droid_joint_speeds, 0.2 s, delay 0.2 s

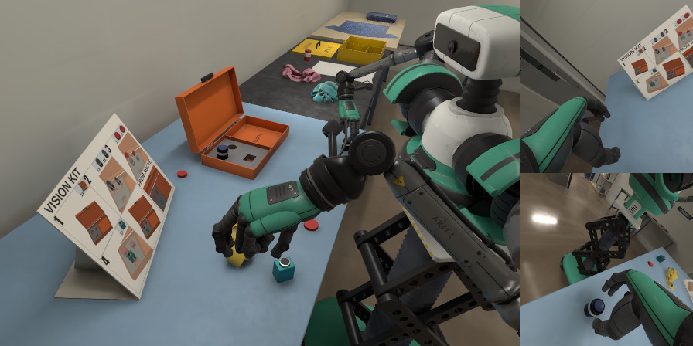R joints 65 128 -98 98 133 -84 -140, 77 -551 918, -1 1 -100, -10 100 1, 51, tips 15 13 124, 24 80 126, 6 79 125, -10 40 66, -21 39 60. L joints 78 73 -46 116 69 -82 38, 500 298 1178, 14 0 -99, -99 0 -14, 56, tips 15 -11 124, 24 -82 125, 6 -83 125, -10 -40 66, -21 -39 60. Torso joints 293. Base. Camera 530 645 1555, -7 -82 -57, -100 5 6

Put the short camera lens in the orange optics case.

[0.01, -0.04, -0.05, -0.03, 0.00, 0.04, -0.02, 0.62, 0.000, 0.007, 0.000, 0.000, -0.018, 0.000, 0.000, -0.016, 0.000, 0.000, 0.000, 0.000, 0.000, 0.000, 0.000, 0.00, 0.00, 0.00, 0.00, 0.00, 0.00, 0.00, 0.42, 0.000, 0.000, 0.000, 0.000, 0.000, 0.000, 0.000, 0.000, 0.000, 0.000, 0.000, 0.000, 0.000, 0.000, 0.000, 0.000, 0.000, 0.000, 0.00]
